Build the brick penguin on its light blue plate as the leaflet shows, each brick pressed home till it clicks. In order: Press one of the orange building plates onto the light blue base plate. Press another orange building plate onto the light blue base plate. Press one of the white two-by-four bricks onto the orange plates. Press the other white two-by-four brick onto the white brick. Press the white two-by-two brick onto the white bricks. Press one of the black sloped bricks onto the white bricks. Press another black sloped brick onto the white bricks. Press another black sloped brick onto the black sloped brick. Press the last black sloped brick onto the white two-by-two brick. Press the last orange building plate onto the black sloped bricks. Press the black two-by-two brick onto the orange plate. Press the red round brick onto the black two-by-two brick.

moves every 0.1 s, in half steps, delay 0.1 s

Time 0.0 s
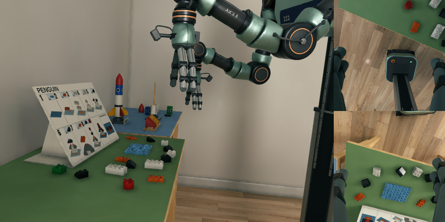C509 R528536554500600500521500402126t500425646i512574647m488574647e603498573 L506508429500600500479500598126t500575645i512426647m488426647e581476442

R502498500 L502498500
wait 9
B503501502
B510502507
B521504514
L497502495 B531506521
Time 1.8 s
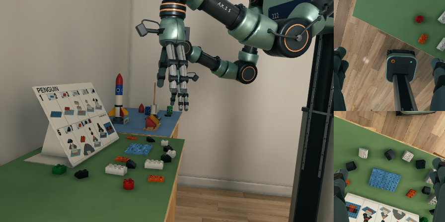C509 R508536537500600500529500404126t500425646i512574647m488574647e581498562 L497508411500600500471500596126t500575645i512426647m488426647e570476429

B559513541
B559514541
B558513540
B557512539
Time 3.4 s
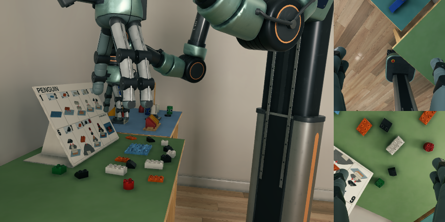C509 R457536473500600500553500415126t500425646i512574647m488574647e520498517 L479508349500600500447500585126t500575645i512426647m488426647e544476386

hold
hold
hold
R503500505t500501500i500499500m500499500
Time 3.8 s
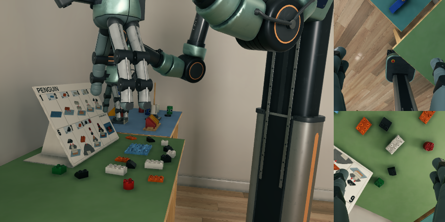C509 R456536473500600500553500415126t500425646i512574647m488574647e520498517 L479508349500600500447500585126t500575645i512426647m488426647e544476386

R503506523t500509500i500491500m500491500
R503514548500498500500t500512500i500488500m500488500
R504522581500494500500t500511500i500489500m500489500
R506530608500492500500t500508499i500490499m500490499
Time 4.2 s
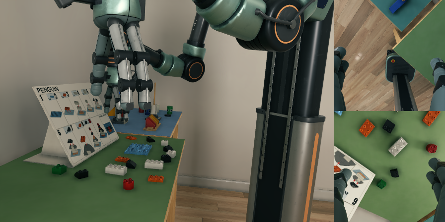C509 R457538478500600500553500415116t500433646i512566647m488566647e520497523 L478508348500600500447500585126t500575645i512426647m488426647e544476386

R508534617500492500500t500507500i500489500m500489500
R507534619498492500500t500506500i500489500m500489500
R507534621500490500500t500506500i500488500m500488500
R506534616500490502500t500507500i500489497m500489497
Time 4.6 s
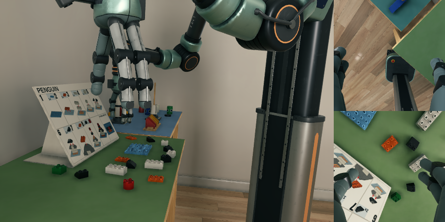C509 R457545502500600500558500419094t500442646i512553647m488553647e517483554 L479508349500600500447500585126t500575645i512426647m488426647e544476386

R506534616500488502500t500508500i500489492m500489492
R506532616500488500500t500508499i500488486m500488486
R506532616500488500500t500508497i500495493m500495493
R508534617500490500500t500509493i500496493m500496493
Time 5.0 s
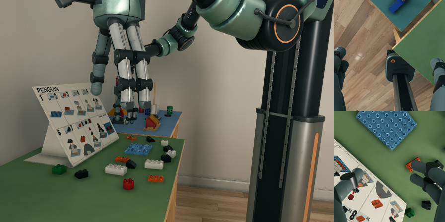C509 R458553527500600500565500424070t500451646i512537639m488537639e512460574 L478508349500600500447500585126t500575645i512426647m488426647e544476386

R507534619500490502500t500509490
R507534619500490502500t500506493
R506534616500490500500t500504494
R506536616500490500500t500503496
